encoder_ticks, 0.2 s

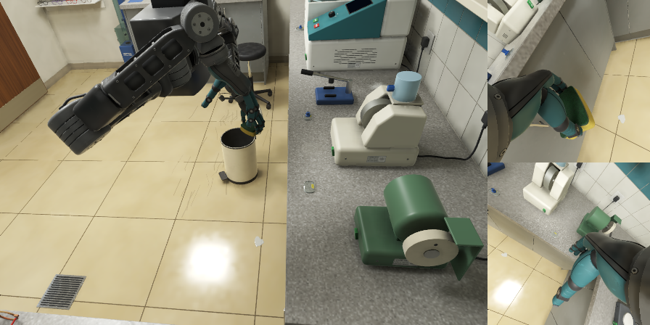R joints 98 116 -58 138 -70 103 -154, 234 -417 1246, -34 -1 -94, 94 -1 -34, 96, tips 15 -12 123, 21 106 124, 4 106 125, -13 107 122. L joints 4 66 -76 138 -14 -53 52, 201 154 802, 1 10 -99, -77 64 6, 79, tips 15 1 124, 21 -93 125, 4 -92 125, -13 -89 121. Torso joints 416. Base. Camera 394 -1097 1663, -15 75 -65, 99 12 -8
3164,3365,1385,3619,1251,3217,291,96,15,-12,123,21,106,124,4,106,125,-13,107,122,2090,2801,1182,3616,1893,1450,2641,79,15,1,124,21,-93,125,4,-92,125,-13,-89,121,416,0,0,2048

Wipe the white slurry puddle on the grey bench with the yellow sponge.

3163,3364,1385,3619,1250,3218,291,96,15,-12,123,21,106,124,4,106,125,-13,107,122,2009,2820,1203,3563,1774,1453,2804,63,15,-3,124,21,-90,126,4,-91,125,-13,-87,121,416,0,0,2048
